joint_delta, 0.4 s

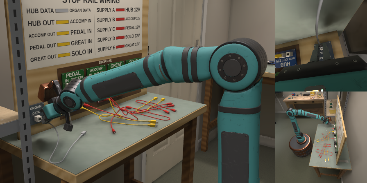R joints 0 -1 113 -24 18 28, 800 -22 938, 79 -12 -61, 15 99 0, 12. Base. Camera -80 788 1374, 49 -83 -27, -86 -51 1

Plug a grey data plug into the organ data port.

R511514481606504383488 B500500500
